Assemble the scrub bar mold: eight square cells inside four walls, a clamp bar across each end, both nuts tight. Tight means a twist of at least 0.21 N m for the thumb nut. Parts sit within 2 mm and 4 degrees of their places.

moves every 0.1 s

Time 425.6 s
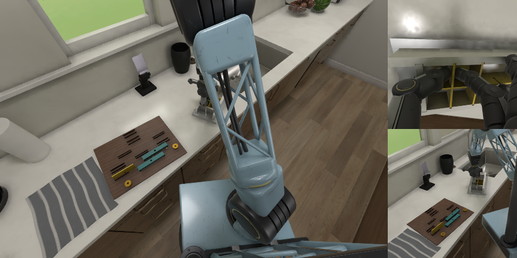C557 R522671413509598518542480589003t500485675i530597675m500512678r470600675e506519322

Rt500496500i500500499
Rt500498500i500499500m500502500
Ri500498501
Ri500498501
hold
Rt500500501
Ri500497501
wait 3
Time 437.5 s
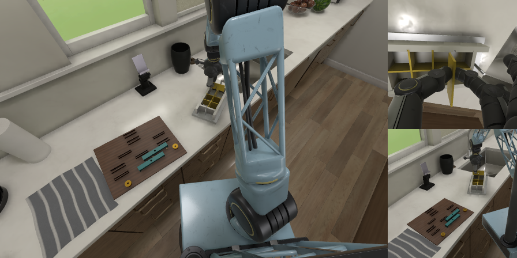C557 R532656433510598519542479588000t500489675i530594676m500509677r470594676e519517326

R511517513501503500500
R503507503
R500502500
hold
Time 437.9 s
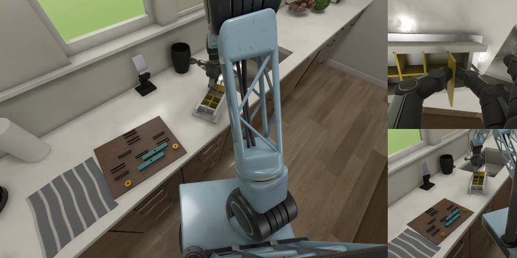C557 R534659435510598519543478587000t500489675i530594676m500509677r470594676e519520330

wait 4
R499500500
hold
hold
hold
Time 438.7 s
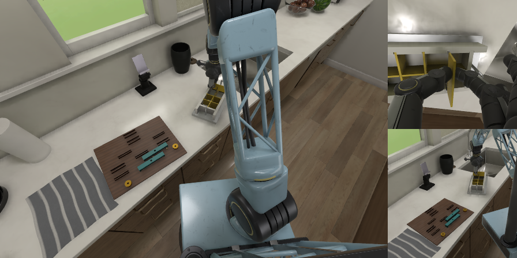C557 R534659435510598520543478587000t500489675i530594676m500509677r470594676e519520330

hold
R500501499
R499503499
R499505499499499500500
R500506500
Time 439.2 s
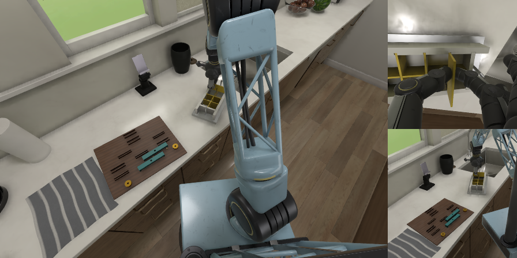C557 R533660434510598519543479588000t500489675i530594676m500509677r470594676e519520331

R501506500500500500500
R501506500
R500505500
R500506500
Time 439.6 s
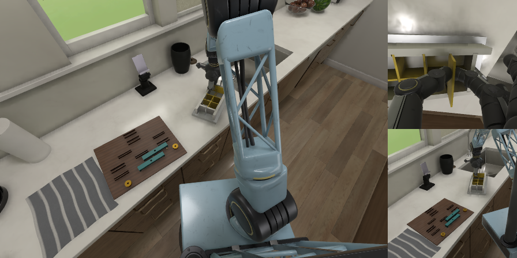C557 R534663434510598519543478588000t500489675i530594676m500509677r470594676e519521332

R500506500
R500506500
R500506500
R500506500
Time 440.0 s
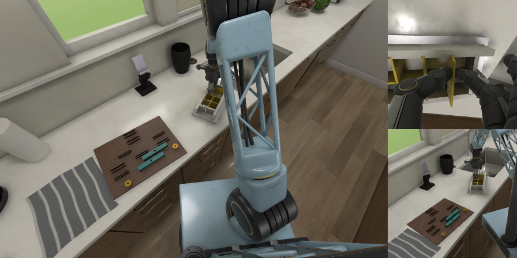C557 R534665434510598519543478588000t500489675i530594676m500509677r470594676e518522333

R500506500
R500506500
R500506500
R499506500
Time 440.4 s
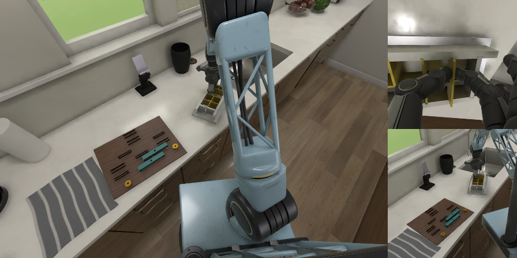C557 R534668434510598519543478588000t500489675i530594676m500509677r470594676e518523335

R499506499
R500506499
R500506500
R500506500
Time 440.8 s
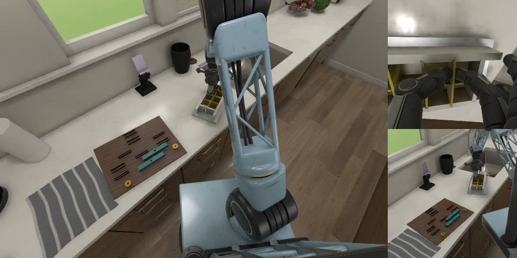C557 R533670434510598519543478588000t500489675i530594676m500509677r470595676e518524336

R500506500
R500506500
R500506500
R500506500
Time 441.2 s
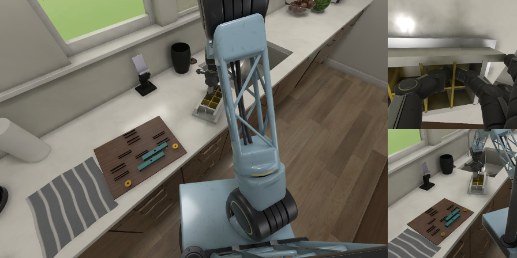C557 R534672435510598520543478588000t500489675i530595676m500509677r470596675e518525337

R500500500
hold
hold
hold
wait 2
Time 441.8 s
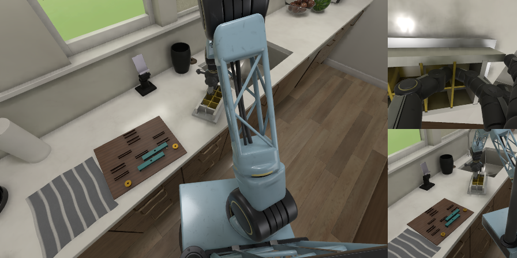C557 R534672435510598520543478588000t500489674i530595676m500509677r470596675e518525337

R499500499t500523488m500464478
Rt500511495m500483492r500499500
Rt500499500m500499500r500499500
Rm500501500r500499500
Rr500500501
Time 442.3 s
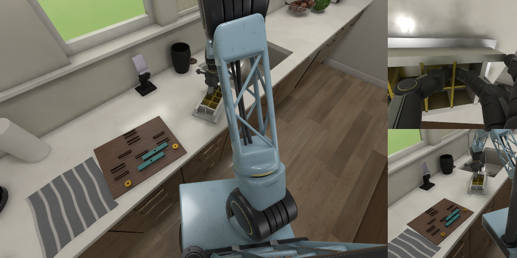C557 R533672434510598519543478588001t500487675i530595676m500511678r470596675e518525337

Rt500500499m500500499
Rt500498500i500504498m500501500r500502499
Rt500496500i500505498m500504500r500502499
Rt500495500r500502498
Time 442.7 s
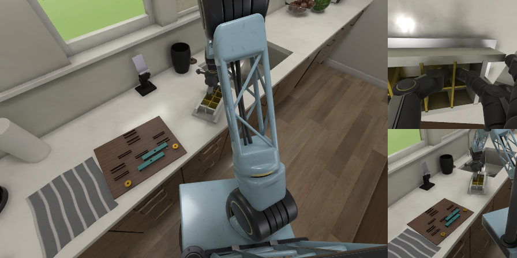C557 R533672434510598519543478588004t500486675i530597675m500513678r470599674e518525337

Rt500495500i500501499r500502499
Rm500501500
Rt500496501i500499500r500500501
Rt500496501r500499501
Rt500496501
Rr500499500
Rt500496501
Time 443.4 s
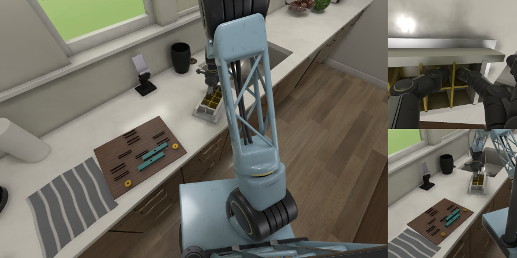C557 R533672434510598519543479588009t500484674i530598674m500515678r470599674e518525337

hold
hold
Rt500496502
hold
Rt500495502
hold
hold
R500501499
hold
Rt500496501
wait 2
R500490499
R500480499
R501473500t500499501i500505498r500505498
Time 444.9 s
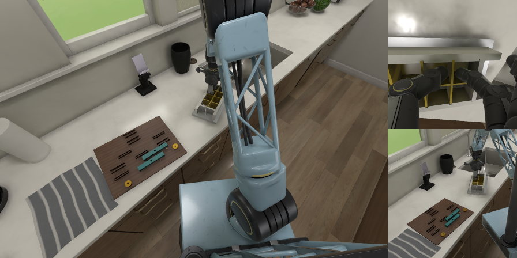C557 R533668434510598519543479588012t500480675i530598674m500515678r470600674e518524335

R500475500t500501500i500515492m500501500r500513492
R500484500i500516491r500519488
Ri500518488r500517488
Ri500513490r500513491
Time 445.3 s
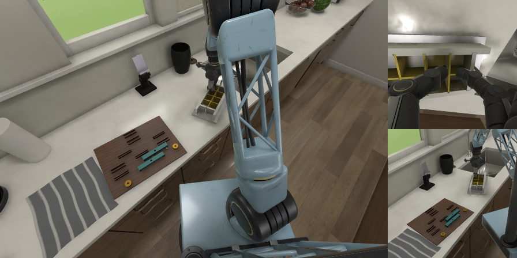C557 R533661434510598519543478588012t500481676i530614665m500516678r470617663e519521331

Ri500509493r500507494
Ri500506496r500504497
Rr500502498
R500499500t500498500i500501499m500503500
